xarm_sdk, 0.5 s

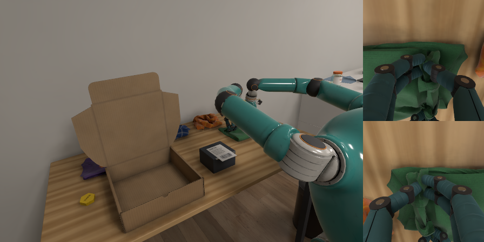R 650 -130 843, 18 0 -98, -98 8 -18, 0, tips 0 -11 144, 12 5 146, -12 6 145. L 649 -3 839, 17 -1 -99, 98 -9 17, 0, tips 0 8 144, 12 -6 146, -12 -7 146. Base. Camera -165 726 1362, 82 -42 -39, -49 -87 -9
right.set_servo_cartesian([649.5, -130.3, 842.6, -169.7, 0.5, -94.3])
right.set_gripper_position(0)
right.move_thumb(0.0, -10.6, 144.4)
right.move_index(11.5, 4.9, 145.8)
right.move_middle(-11.5, 5.6, 145.3)
left.set_servo_cartesian([649.3, -2.7, 838.8, 170.3, -0.5, 85.0])
left.set_gripper_position(0)
left.move_thumb(0.0, 7.9, 144.3)
left.move_index(11.5, -5.6, 146.0)
left.move_middle(-11.5, -7.4, 145.9)
base.move(0.0, 0.0, 0.0)

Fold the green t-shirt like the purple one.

right.set_servo_cartesian([649.5, -130.3, 842.3, -169.7, 0.5, -94.3])
right.set_gripper_position(400)
right.move_thumb(0.0, -38.5, 145.3)
right.move_index(11.5, 36.9, 146.8)
right.move_middle(-11.5, 37.4, 146.6)
left.set_servo_cartesian([649.3, -2.7, 838.6, 170.4, -0.5, 85.0])
left.set_gripper_position(394)
left.move_thumb(0.0, 38.0, 145.5)
left.move_index(11.5, -37.1, 146.7)
left.move_middle(-11.5, -37.0, 146.8)
base.move(0.1, 0.0, 0.0)
